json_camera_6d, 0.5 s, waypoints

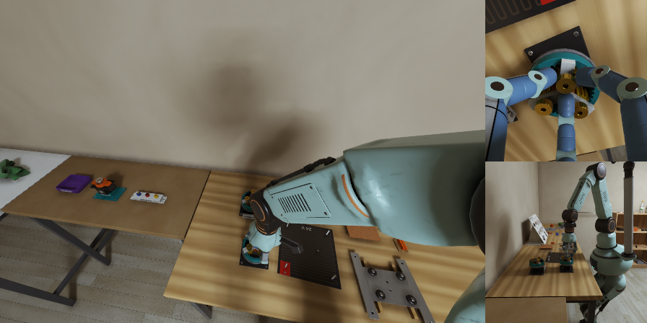R 62 275 553, 0 74 68, -87 33 -36, 23, tips 0 -19 147, 17 10 147, -17 10 147. Base. Camera 669, 0 -74 -68
{"arm": {"position": [0.062, 0.275, 0.553], "rotation": [0.487, 0.592, -0.642, -0.873, 0.328, -0.360], "gripper": 0.023, "thumb": [0.000, -0.019, 0.147], "index": [0.017, 0.010, 0.147], "middle": [-0.017, 0.010, 0.147]}, "base": [0.000, 0.000, 0.000]}

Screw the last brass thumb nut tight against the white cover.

{"arm": {"position": [0.062, 0.275, 0.553], "rotation": [0.467, 0.600, -0.649, -0.884, 0.314, -0.346], "gripper": 0.002, "thumb": [0.000, -0.013, 0.147], "index": [0.012, 0.007, 0.147], "middle": [-0.012, 0.007, 0.147]}, "base": [0.000, 0.000, 0.000]}
